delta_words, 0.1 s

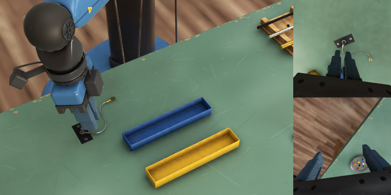R -417 574 600, 0 100 0, 96 0 -27, 94. L -121 688 557, 17 99 -2, 12 0 99, 12. Camera 733, -2 75 66, 100 2 0

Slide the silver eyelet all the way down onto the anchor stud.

R right 0 L up 13 tipaway 0 open 40
